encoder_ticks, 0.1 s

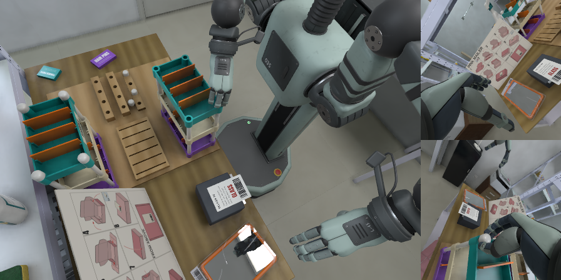R joints 157 14 61 114 20 -24 -30, 367 82 1080, 3 1 -100, 45 89 2, 16, tips 13 23 105, 18 52 105, 4 51 106, -11 46 102. L joints 160 -3 -86 109 -76 -30 -19, 341 447 1118, 0 0 -100, -100 0 0, 81, tips 13 10 103, 18 -89 104, 3 -89 105, -11 -90 102. Torso joints 651. Base. Camera 575 385 1576, -24 -37 -90, -91 41 8
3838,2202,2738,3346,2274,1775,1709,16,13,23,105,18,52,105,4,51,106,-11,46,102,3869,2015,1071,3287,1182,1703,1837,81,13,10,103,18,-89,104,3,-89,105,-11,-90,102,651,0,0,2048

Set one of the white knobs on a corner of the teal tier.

3833,2199,2736,3352,2272,1787,1709,1,14,30,102,17,46,104,4,49,105,-11,46,102,3869,2015,1071,3287,1182,1703,1837,81,13,10,103,18,-89,104,3,-89,105,-11,-90,102,651,0,0,2048
